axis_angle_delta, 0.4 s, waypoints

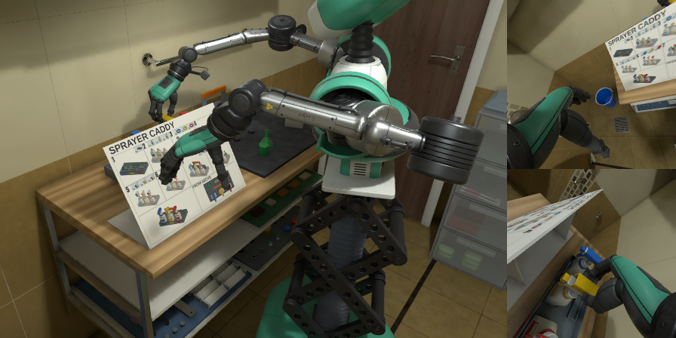R 624 -61 207, 14 -7 -99, 40 92 -1, 21, tips 15 27 124, 24 62 126, 6 64 125, -10 43 56, -22 42 51. L 301 438 335, -1 0 -100, -100 0 1, 96, tips 15 12 123, 21 -106 124, 4 -106 125, -12 -107 122, -28 -104 102. Base. Camera 22 1106 797, 20 -83 -52, -96 -26 4

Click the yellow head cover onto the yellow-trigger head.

right position: 0.1 0.1 -1.3; rotation: 0.41 -0.39 -0.83 2.0; gripper: 0.7; thumb: 0.3 1.8 -0.6; index: -0.2 -1.1 -0.4; middle: 0.0 -0.7 -0.2; ring: 0.0 0.0 0.0; little: 0.1 -0.1 0.1
left position: 0.0 0.0 0.0
